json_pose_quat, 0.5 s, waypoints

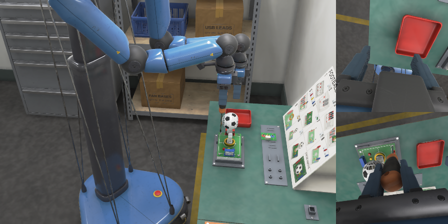R 419 205 211, -1 0 -100, -59 81 0, 33. L 342 408 114, 0 0 -100, 59 -81 0, 82. Base. Camera 1123 -775 1045, -57 56 -60, 72 70 -3
{"right": {"position": [0.419, 0.205, 0.211], "rotation": [0.003, 0.312, -0.950, -0.001], "gripper": 0.033}, "left": {"position": [0.342, 0.408, 0.114], "rotation": [0.002, -0.951, -0.311, 0.000], "gripper": 0.082}, "base": [0.000, 0.000, 0.000]}

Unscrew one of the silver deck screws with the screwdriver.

{"right": {"position": [0.417, 0.206, 0.211], "rotation": [0.001, -0.270, -0.963, 0.001], "gripper": 0.000}, "left": {"position": [0.342, 0.409, 0.114]}}
